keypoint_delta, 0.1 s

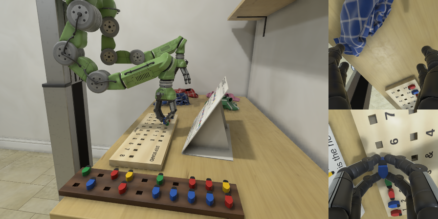R 8 298 917, -1 100 -1, -93 0 36, 5, tips 19 -11 146, 18 10 147, -18 10 146, -18 -11 146. L 107 191 1432, 0 100 0, 73 0 -68, 126, tips 18 74 147, 18 -74 147, -18 -74 147, -18 74 147. Base. Camera 379, 0 27 96, 100 -1 0

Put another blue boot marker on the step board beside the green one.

R503519518497499509504499499t500511495i500483492m500484493r500516492 L500500500 B500500500
